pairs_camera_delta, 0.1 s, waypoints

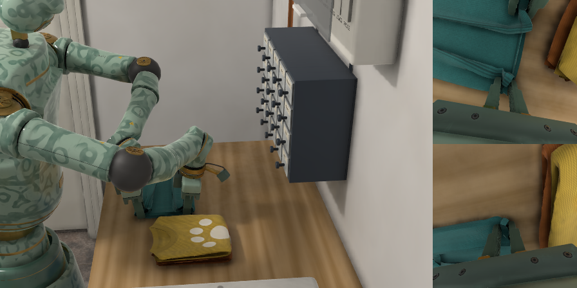R -81 174 1555, -14 84 53, 6 54 -84, 16. L -204 181 1545, 15 82 55, 7 55 -83, 16. Base. Camera 1631, -1 -89 -46

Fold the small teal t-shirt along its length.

R: position x=+0 y=+2 z=+5 rotation rx=+0.2 ry=-0.2 rz=+0.0 grip=-5 | L: position x=+0 y=+1 z=+7 rotation rx=-0.1 ry=+0.0 rz=+0.5 grip=-5 | base forward=+0 left=+0 turn_left=+0.0
